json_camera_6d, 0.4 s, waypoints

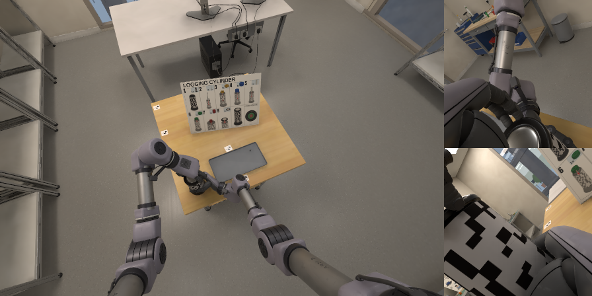R -152 174 833, -95 29 -7, -29 -87 40, 46, tips 16 15 123, 23 78 124, 5 75 125, -14 79 122, -39 99 105. L -128 125 736, -1 41 91, -97 -21 9, 67, tips 15 -5 124, 24 -87 126, 5 -88 124, -12 -43 56, -28 -40 51. Base. Head -11 66. Camera 1802, 0 -41 -91
{"right": {"position": [-0.152, 0.174, 0.833], "rotation": [-0.051, -0.399, -0.916, -0.295, -0.870, 0.395], "gripper": 0.046, "thumb": [0.016, 0.015, 0.123], "index": [0.023, 0.078, 0.124], "middle": [0.005, 0.075, 0.125], "ring": [-0.014, 0.079, 0.122], "little": [-0.039, 0.099, 0.105]}, "left": {"position": [-0.128, 0.125, 0.736], "rotation": [-0.225, 0.889, -0.400, -0.974, -0.208, 0.087], "gripper": 0.067, "thumb": [0.015, -0.005, 0.124], "index": [0.024, -0.087, 0.126], "middle": [0.005, -0.088, 0.124], "ring": [-0.012, -0.043, 0.056], "little": [-0.028, -0.040, 0.051]}, "base": [0.000, 0.000, 0.000], "head": [-0.198, 1.149]}

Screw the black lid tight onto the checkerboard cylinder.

{"right": {"position": [-0.150, 0.177, 0.836], "rotation": [-0.051, -0.403, -0.914, -0.298, -0.867, 0.399], "gripper": 0.031, "thumb": [0.015, 0.052, 0.114], "index": [0.023, 0.060, 0.122], "middle": [0.005, 0.063, 0.122], "ring": [-0.014, 0.072, 0.121], "little": [-0.039, 0.099, 0.105]}, "left": {"position": [-0.128, 0.123, 0.732], "rotation": [-0.230, 0.888, -0.398, -0.973, -0.210, 0.093], "gripper": 0.069, "thumb": [0.015, -0.004, 0.124], "index": [0.024, -0.088, 0.126], "middle": [0.005, -0.089, 0.125], "ring": [-0.012, -0.043, 0.056], "little": [-0.028, -0.040, 0.051]}, "base": [0.000, 0.000, 0.000], "head": [-0.198, 1.148]}
